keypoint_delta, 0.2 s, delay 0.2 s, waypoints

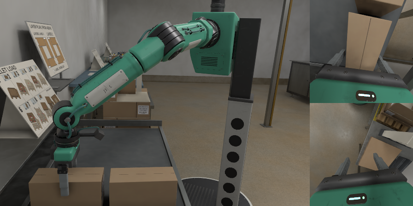R 38 154 2013, -2 100 1, -80 -1 -60, 75. L -240 428 660, 0 100 0, 10 0 -100, 99. Base. Camera 1267, 1 26 97, 100 -4 0

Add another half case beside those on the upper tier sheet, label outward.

R501500499498500503499500502 L499500499502501502502500502 B500500500
